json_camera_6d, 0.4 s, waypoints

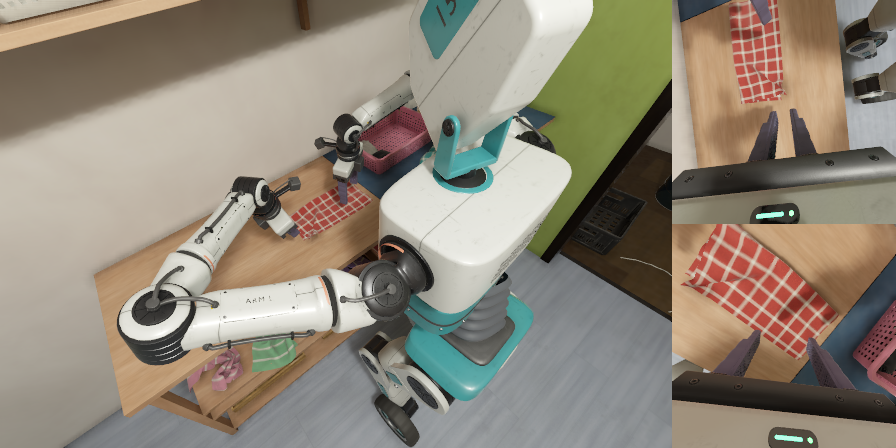R 43 -113 1010, 5 53 84, 39 -79 48, 80. L -127 14 861, 19 31 93, 63 69 -36, 21. Base. Camera 773, -9 -66 -75
{"right": {"position": [0.043, -0.113, 1.010], "rotation": [-0.920, -0.304, 0.246, 0.388, -0.789, 0.476], "gripper": 0.080}, "left": {"position": [-0.127, 0.014, 0.861], "rotation": [0.753, -0.654, 0.064, 0.629, 0.689, -0.358], "gripper": 0.021}, "base": [0.000, 0.000, 0.000]}

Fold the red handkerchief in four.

{"right": {"position": [0.012, -0.107, 1.009], "rotation": [-0.787, -0.455, 0.416, 0.611, -0.665, 0.429], "gripper": 0.091}, "left": {"position": [-0.136, 0.016, 0.850], "rotation": [0.728, -0.685, 0.021, 0.634, 0.662, -0.399], "gripper": 0.024}, "base": [0.000, 0.000, 0.000]}
